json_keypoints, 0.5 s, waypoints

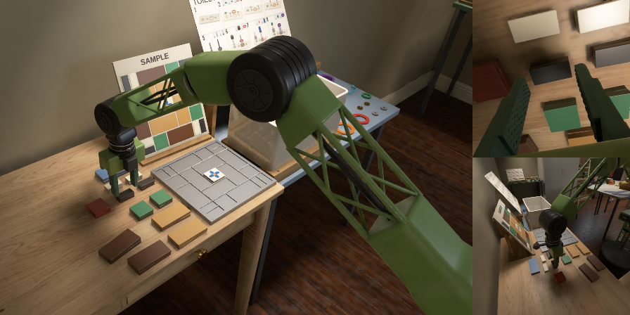R 1027 122 34, -1 0 -100, -3 -100 0, 50. Base. Camera 242 667 890, 48 -63 -61, -74 -66 10
{"arm": {"points": [1027.7, 121.4, 154.4, 1028.0, 156.8, 34.4, 1025.6, 86.5, 34.3]}, "base": [0.0, 0.0, 0.000]}

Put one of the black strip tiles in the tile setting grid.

{"arm": {"points": [1026.4, 122.1, 137.2, 1027.8, 159.1, 17.3, 1025.3, 85.8, 17.1]}, "base": [0.1, -0.1, 0.000]}
